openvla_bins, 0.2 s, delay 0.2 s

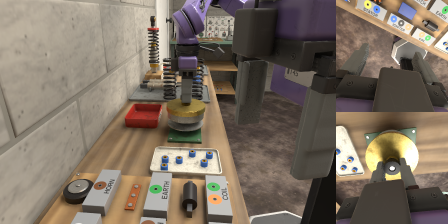R 55 -47 718, 0 92 39, 3 -39 92, 33. L 105 21 237, 1 92 38, -18 -37 91, 94. Base. Camera 352, -1 -92 -38

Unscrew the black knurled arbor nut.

128 128 128 127 43 93 0 128 128 128 128 128 128 255 128 128 128
